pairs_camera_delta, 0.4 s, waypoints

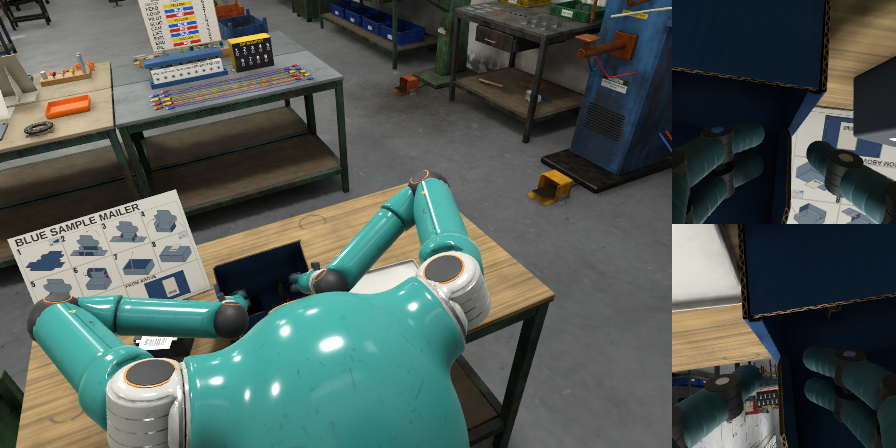R -72 138 1183, -26 4 96, -95 18 -27, 27, tips 0 -23 145, 12 20 146, -12 21 147. L -272 197 1125, -28 3 96, -89 37 -27, 27, tips 0 23 145, 12 -21 146, -12 -21 147. Base. Camera 1739, -7 -80 -59

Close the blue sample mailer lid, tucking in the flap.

R: position x=+24 y=-10 z=-16 rotation rx=-9.1 ry=+2.1 rz=-8.2 grip=-1 thumb thumb_x=+0 thumb_y=+1 thumb_z=+0 index index_x=+0 index_y=+0 index_z=+0 middle middle_x=+0 middle_y=+0 middle_z=+0 | L: position x=-14 y=+2 z=-27 rotation rx=-11.7 ry=+3.7 rz=+2.1 grip=-1 thumb thumb_x=+0 thumb_y=+0 thumb_z=+0 index index_x=+0 index_y=+0 index_z=+0 middle middle_x=+0 middle_y=+0 middle_z=+0 | base forward=+0 left=+0 turn_left=+0.0
